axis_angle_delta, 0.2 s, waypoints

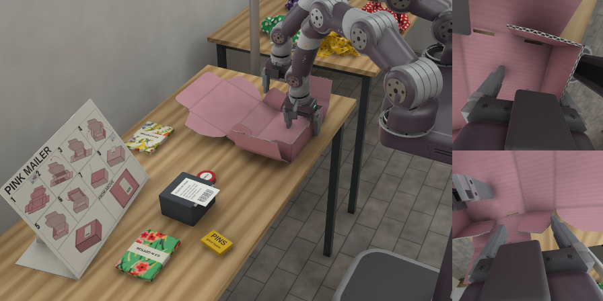R 562 -121 80, 3 0 -100, 100 0 3, 94. L 437 -47 18, -3 -19 -98, -100 0 3, 92. Base. Camera -181 1364 1076, 44 -67 -60, -85 -52 -5

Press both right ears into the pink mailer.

right position: -2.4 0.1 0.6; rotation: 0.03 1.00 0.00 1.6; gripper: 8.7
left position: -0.2 -0.1 -1.0; rotation: -0.13 0.98 -0.13 2.2; gripper: 9.3
base: 0.0 0.0 0.0
